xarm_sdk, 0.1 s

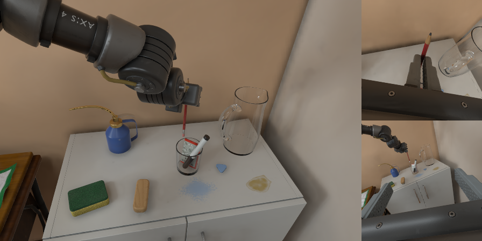R 413 -35 332, 30 95 -7, 95 -31 -5, 110. L 482 756 233, 41 70 -59, 88 -47 5, 6. Camera 353 228 572, 17 77 -61, 98 -19 4
right.set_servo_cartesian([413.4, -34.9, 331.9, -142.5, -84.9, 34.8])
right.set_gripper_position(850)
left.set_servo_cartesian([481.7, 756.2, 232.5, 175.1, -53.6, 65.8])
left.set_gripper_position(47)

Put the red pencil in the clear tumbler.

right.set_servo_cartesian([413.3, -35.0, 331.9, -142.5, -85.0, 34.8])
left.set_servo_cartesian([480.0, 750.2, 212.3, 175.1, -53.6, 65.9])
left.set_gripper_position(3)
